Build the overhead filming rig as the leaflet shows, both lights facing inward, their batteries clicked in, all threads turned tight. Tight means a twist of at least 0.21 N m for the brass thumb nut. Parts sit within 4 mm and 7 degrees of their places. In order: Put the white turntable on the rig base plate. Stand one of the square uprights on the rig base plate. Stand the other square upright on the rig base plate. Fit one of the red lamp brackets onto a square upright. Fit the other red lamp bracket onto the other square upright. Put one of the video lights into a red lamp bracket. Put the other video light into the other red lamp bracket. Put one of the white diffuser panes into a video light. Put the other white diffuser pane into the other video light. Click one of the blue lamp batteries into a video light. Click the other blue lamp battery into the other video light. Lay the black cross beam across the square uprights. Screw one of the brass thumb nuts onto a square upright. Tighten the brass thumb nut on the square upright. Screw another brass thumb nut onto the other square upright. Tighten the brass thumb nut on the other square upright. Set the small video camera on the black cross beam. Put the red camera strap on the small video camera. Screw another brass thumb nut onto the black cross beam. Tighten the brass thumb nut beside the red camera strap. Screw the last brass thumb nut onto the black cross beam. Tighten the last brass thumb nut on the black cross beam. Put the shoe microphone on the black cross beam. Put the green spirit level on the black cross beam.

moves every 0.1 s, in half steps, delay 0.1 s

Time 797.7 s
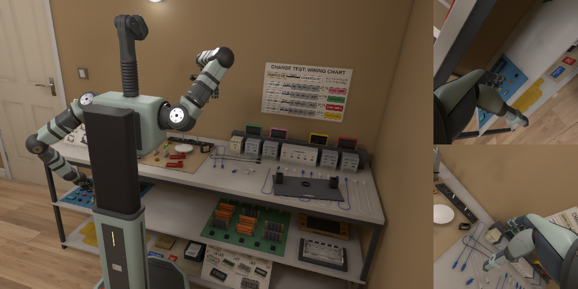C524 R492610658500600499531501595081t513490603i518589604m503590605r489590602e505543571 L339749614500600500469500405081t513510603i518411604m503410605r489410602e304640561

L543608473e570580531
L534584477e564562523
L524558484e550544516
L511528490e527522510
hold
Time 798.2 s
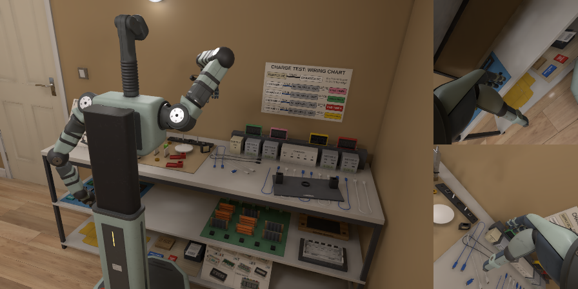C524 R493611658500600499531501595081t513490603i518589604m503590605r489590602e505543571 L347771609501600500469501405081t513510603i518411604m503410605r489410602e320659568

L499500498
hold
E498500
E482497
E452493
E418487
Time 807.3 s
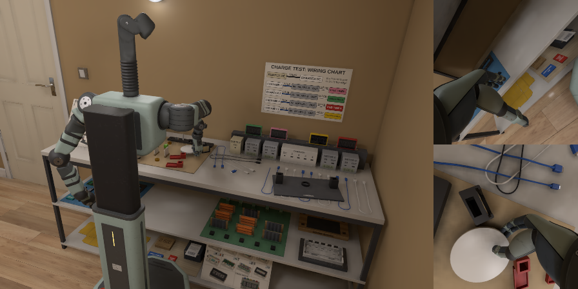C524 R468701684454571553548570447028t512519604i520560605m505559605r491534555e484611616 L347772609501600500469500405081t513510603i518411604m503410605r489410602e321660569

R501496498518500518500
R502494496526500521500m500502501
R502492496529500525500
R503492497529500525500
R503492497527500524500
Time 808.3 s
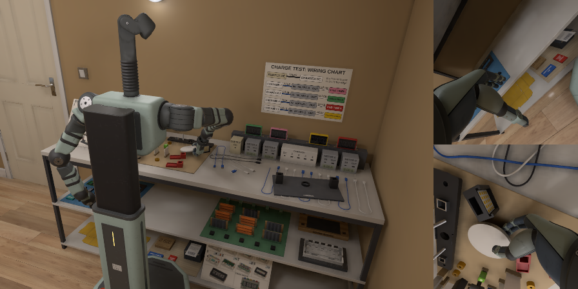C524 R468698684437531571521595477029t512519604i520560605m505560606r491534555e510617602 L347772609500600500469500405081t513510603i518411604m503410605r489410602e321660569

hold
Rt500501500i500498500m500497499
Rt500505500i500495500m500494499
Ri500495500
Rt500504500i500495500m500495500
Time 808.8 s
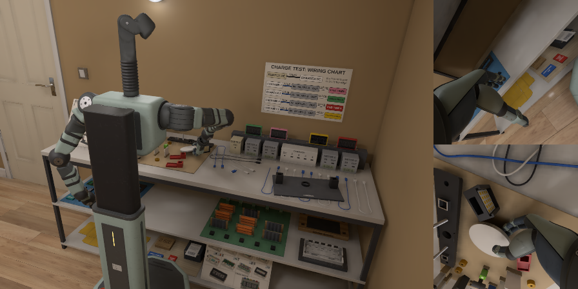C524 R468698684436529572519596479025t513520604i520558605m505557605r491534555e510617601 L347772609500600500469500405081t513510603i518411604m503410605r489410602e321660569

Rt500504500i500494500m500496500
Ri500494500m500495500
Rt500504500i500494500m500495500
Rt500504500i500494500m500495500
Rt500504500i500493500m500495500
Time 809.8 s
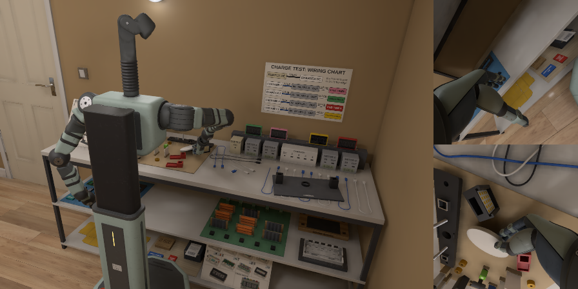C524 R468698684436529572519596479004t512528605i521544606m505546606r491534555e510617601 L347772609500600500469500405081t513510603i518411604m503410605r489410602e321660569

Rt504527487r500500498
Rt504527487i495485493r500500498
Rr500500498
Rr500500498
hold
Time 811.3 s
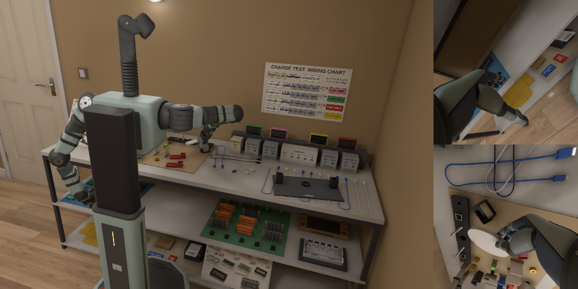C524 R481682676456527586512596476002t512530604i522544606m503545604r491536547e525608588 L347772609501600500469500405081t513510603i518411604m503410605r489410602e321660569

R600468431502544505500i494484493
R600476431503542503500
R600482431503540503500
R601484429503538503500
R603486430504538502500
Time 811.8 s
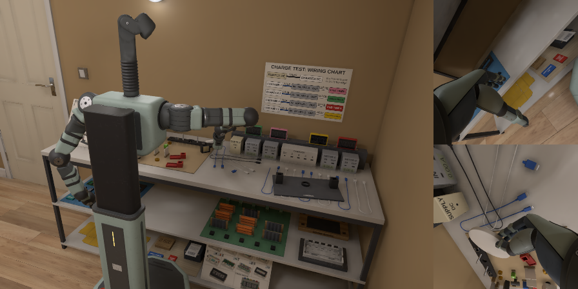C524 R506676660488525596500597475002t512530604i520544606m503545604r491536547e535605569 L348772609500600500469500405081t513510603i518411604m503410605r489410602e321660569

R603488430504536502500
R602492432502534501500
R602494432502534501500
R600496431504534502500
R601498429504534502500
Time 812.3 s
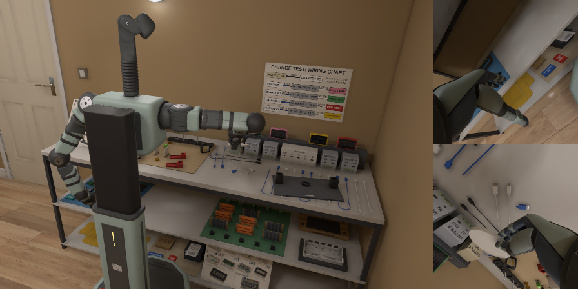C524 R535674641519523596492597479002t512530604i520544606m503545604r491536547e538603546 L348772609500600500469500405081t513510603i518411604m503410605r489410602e321660569

R603500430502532501500
R603500430503532499500
R600502431504532500500
R600506431504530500500
R602508432503530499500
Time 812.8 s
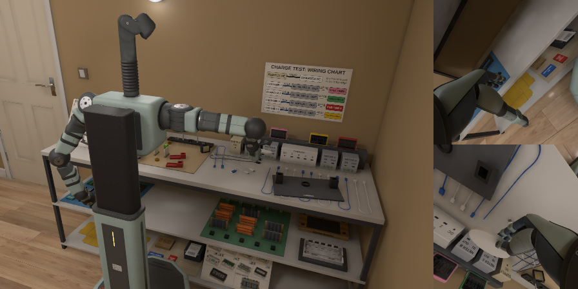C524 R563674623546520586485598485002t512530604i520544606m503545604r491536547e537603530 L348772609500600500469500405081t513510603i518411604m503410605r489410602e321660569

R602512432502530501500
R600514431502530501500
R600518431503528499500
R597524434503528499500
R591530438503526499500
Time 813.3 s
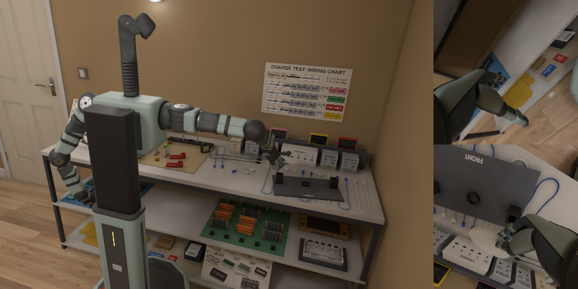C524 R592679604567519572482598491002t512530604i520544606m503545604r491536547e535603525 L348772609500600500469500405081t513510603i518411604m503410605r489410602e321660569

R576532447503522499500i496483491m501488494
R559532457503516499500
R543530468500510500500
R529530477
R517528485500502500500e501520524
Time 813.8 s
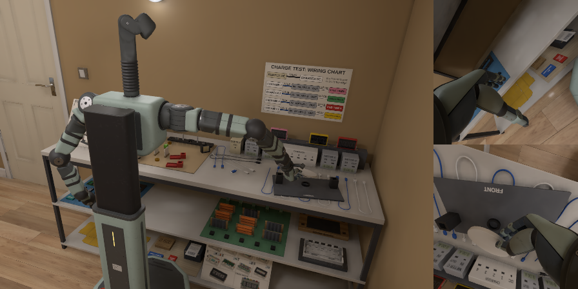C524 R609688592577518561481598495002t511530604i519544606m505545605r491536547e537605532 L348772609500600500469500405081t513510603i518411604m503410605r489410602e321660569

R506524492i496484492m500489494
R500518496
R498506499501500498500
Rm497490496
hold
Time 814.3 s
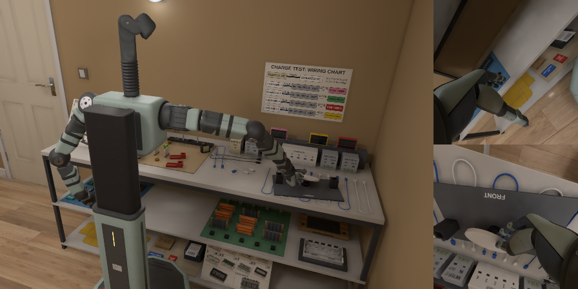C524 R611693591578518560481598495002t511530604i521542605m508546605r491536547e537609537 L348772609500600500469500405081t513510603i518411604m503410605r489410602e321660569

hold
Rm496488494
R498496499
R496496500t507527487m497486493
Rm499485492
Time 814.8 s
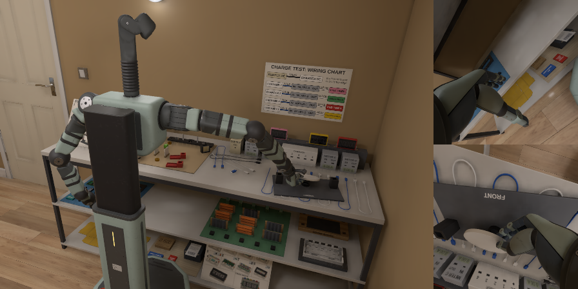C524 R611693591578518560481598495002t510530604i521542605m504547606r491536547e537609536 L348772609500600500469500405081t513510603i518411604m503410605r489410602e321660569

R496496500
hold
Ri494484492m497489494
hold
hold
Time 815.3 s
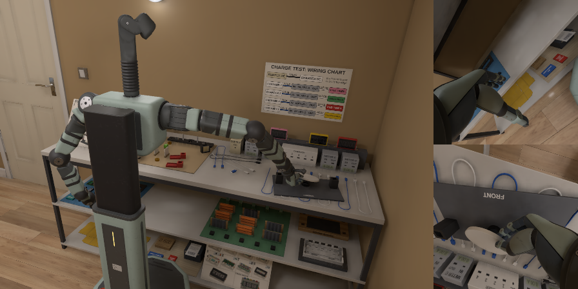C524 R611693591578518560481598495002t512529604i521543605m505546605r491536547e537608536 L348772609500600500469500405081t513510603i518411604m503410605r489410602e321660569

Rt506528486i495484492m500488493
hold
hold
R497506501
R497516501503500499500
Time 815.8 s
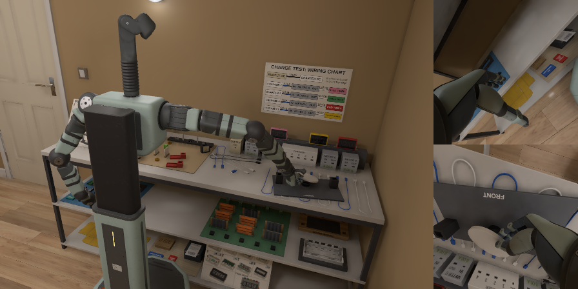C524 R611693591578518560481598495002t512529604i520544606m503545605r491536547e537609537 L348772609500600500469500405081t513510603i518411604m503410605r489410602e321660569

R497518501
R498516499
R499512502
R500508500
hold
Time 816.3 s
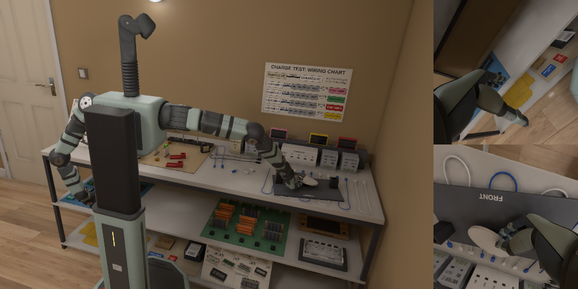C524 R611697592578517561481598496002t512529604i520544606m503545605r491536547e537611540 L348772609500600500469500405081t513510603i518411604m503410605r489410602e321660569

hold
hold
hold
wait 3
R499498502t503515495i497491497m501493497
Rt500501500i500499500m500499500
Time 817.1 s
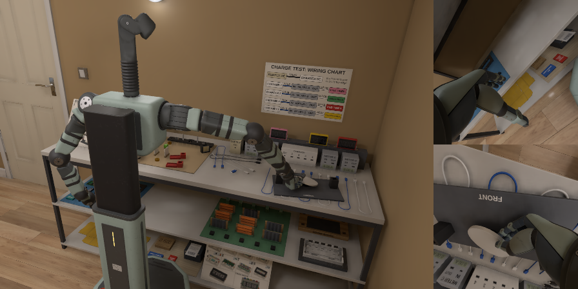C524 R611698591578517561481598496002t512529604i520544606m503545605r491536547e537612540 L348772609500600500469500405081t513510603i518411604m503410605r489410602e321660569

Rt500499500i500501500m500501500
hold
Rt500501499i500501499m500501499
R498498499t500500499i500502500m499502500
Rt500496499i500506499m499506500
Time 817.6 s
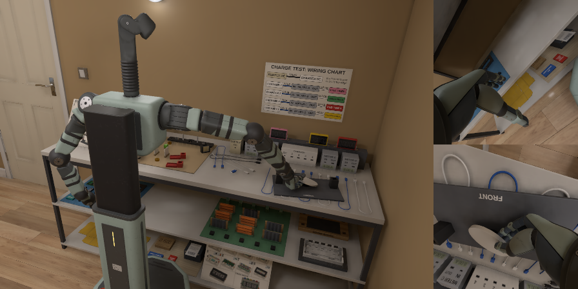C524 R611698592578517561481598496007t512527605i520545606m503546605r491536547e537612541 L348772609500600500469500405081t513510603i518411604m503410605r489410602e321660569

Rt501493500i500513499m500511500r500499504
Rm501514500
Rt501497500i500507500m501514500r500499505
Rm502513501r500499504
Rm502512501r500499504
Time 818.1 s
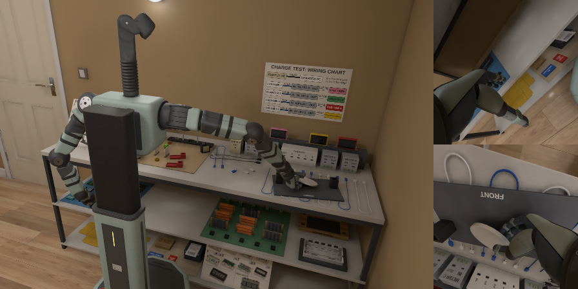C524 R612696592578516561482598497023t513520604i520558605m504554604r491535551e537612541 L347772609500600500469500405081t513510603i518411604m503410605r489410602e321660569

Rt500500501m503512502
Rm503512502
Rt500501500
hold
Rm502511501
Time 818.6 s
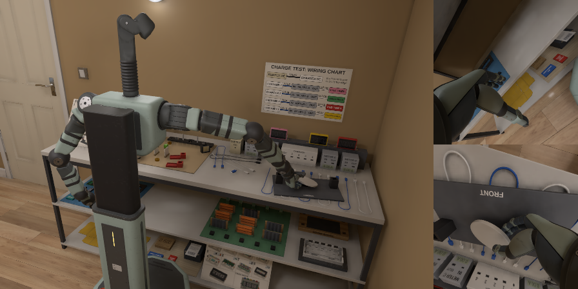C524 R611696593578516561481598498025t513521605i520558605m506558605r491534555e537612541 L347772609501600500469500405081t513510603i518411604m503410605r489410602e321660569

R498512490495500502500t500498500i500501500m502513500
R498510490489498506500m502513500
R498510490483496510500m502513500
R499510491477496514500
R500508489473496519500
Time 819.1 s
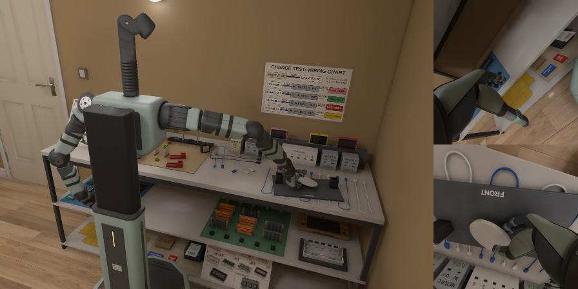C524 R612696593576524560476597491028t513520604i520559605m506561605r491534555e537611542 L347772609500600500469500405081t513510603i518411604m503410605r489410602e321660569

R499506491469496522500m501510500
R499506491471496523500
R499504493473496523500m500506500
R495504491476498522500
R491504490478500521500m500506501
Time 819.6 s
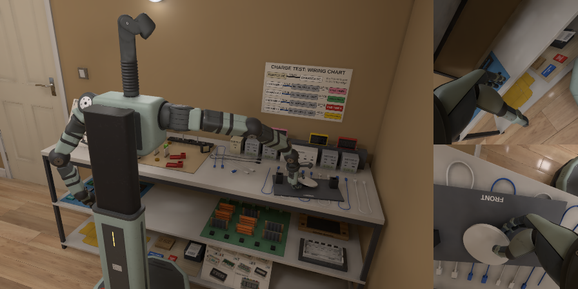C524 R612698592566552554458585468029t513519604i520559605m506564605r491534555e537611554 L348772609500600500469500405081t513510603i518411604m503410605r489410602e321660569

R487504490484500517500m500505501
R484502487489500511500m500504501
R483500484
R482498482m500503501
R482496486
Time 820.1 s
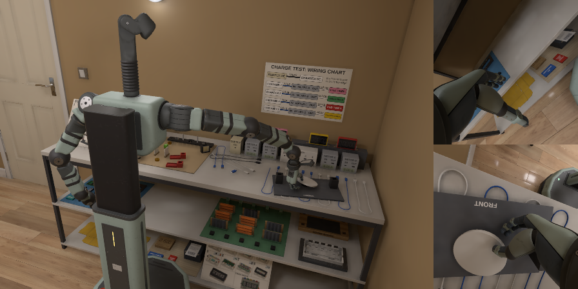C524 R609699590560564548450577460029t513519604i520559605m506563605r491534555e535613562 L348772609500600500469500405081t513510603i518411604m503410605r489410602e321660569

Rm500501501
Rm499500501
Rm499498501
hold
Rm500497499
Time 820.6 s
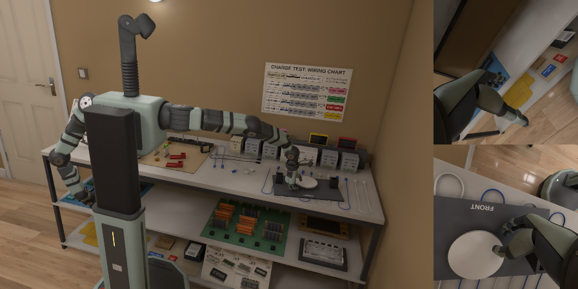C524 R608698589560564548450577460029t513519604i520559605m505563607r491534555e537610558 L348772609500600500469500405081t513510603i518411604m503410605r489410602e321660569

Rm500497499
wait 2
R496482498t500496500i500505500m500503499
R496464498
R487450495m500503500
R472444490
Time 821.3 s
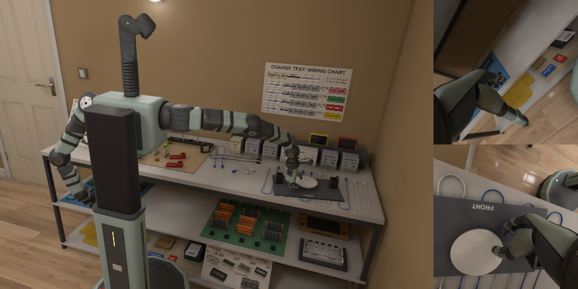C524 R608695589560564548450577460033t513517604i520563605m505563605r491534555e537608556 L348772609500600500469500405081t513510603i518411604m503410605r489410602e321660569

R447440482500502500500
R425440478
R415440476
R419444475
R439456479
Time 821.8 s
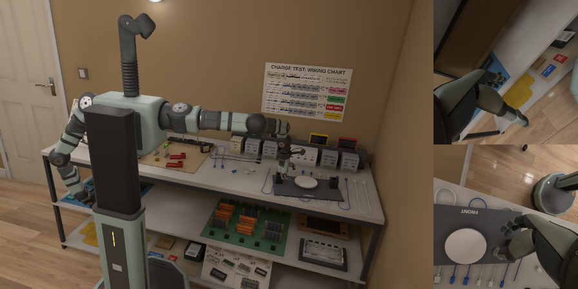C524 R593680584561564547450577460036t512515604i520564605m505564605r491534555e537600533 L348772609500600500469500405081t513510603i518411604m503410605r489410602e321660569

R460470486
R479484493
hold
hold
hold
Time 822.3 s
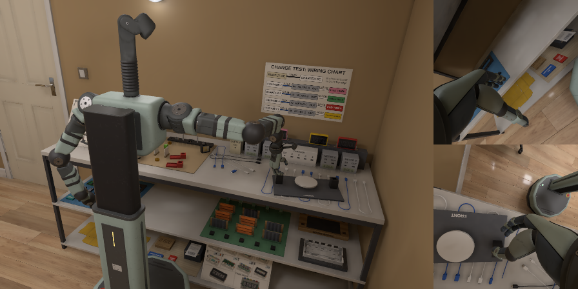C524 R584673581561564547450577460036t512515604i520564605m505564605r491534555e535604523 L348772609500600500469500405081t513510603i518411604m503410605r489410602e321660569

hold
hold
R496500500
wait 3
B500500503
B501501510
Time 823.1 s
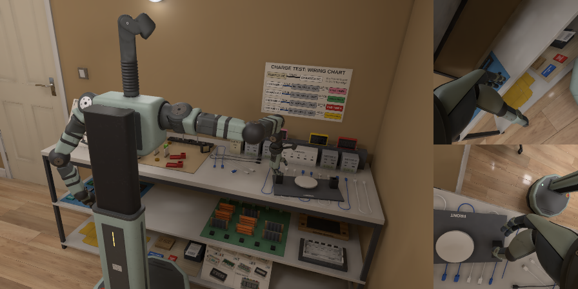C524 R583674581560564547450577460036t512515604i520564605m505564605r491534555e535604523 L348772609500600500469500405081t513510603i518411604m503410605r489410602e321660569

B501503520
B502504531
B502506541
B503507550
B504508559
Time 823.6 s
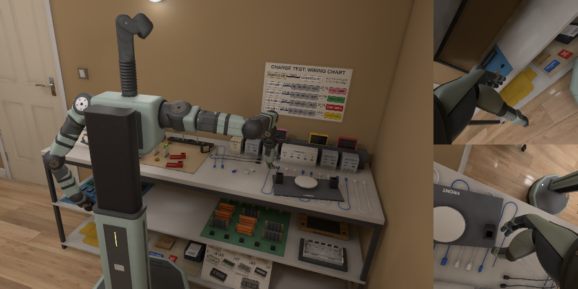C524 R577674601555564553454577455036t512515604i520564605m505564605r491534555e535604535 L340772603500600500479500402081t513510603i518411604m503410605r489410602e318660562

B504508566
B504509572
B504510577
B504511580
B504511581
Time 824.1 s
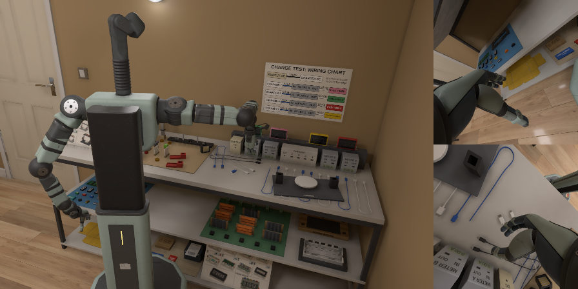C524 R553674646540564566467577445036t512515604i520564605m505564605r491534555e530604570 L323772587500600500505500400081t513510603i518411604m503410605r489410602e313660543

B505511581
B505511580
B504510577
B503509573
B503509567
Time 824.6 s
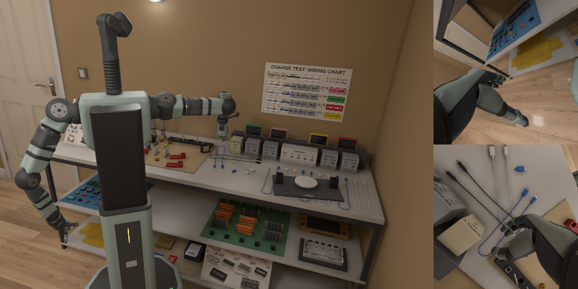C524 R513674687519564574485577438036t512515604i520564605m505564605r491534555e512604608 L310772564500600500534500406081t513510603i518411604m503410605r489410602e313660519

B504508560
B503507552
B503505543
B502504533
B501503522
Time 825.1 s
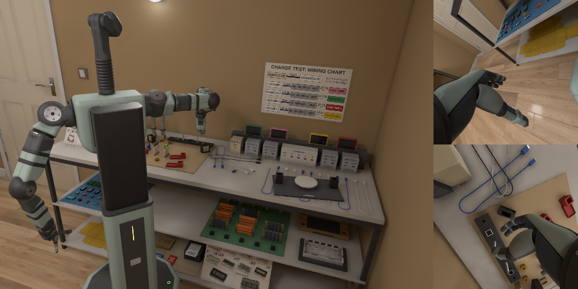C524 R480674708504564577497577436036t512515604i520564605m505564605r491534555e494604631 L305772547500600500552500414081t513510603i518411604m503410605r489410602e317660502

B500502512
hold
hold
hold
hold
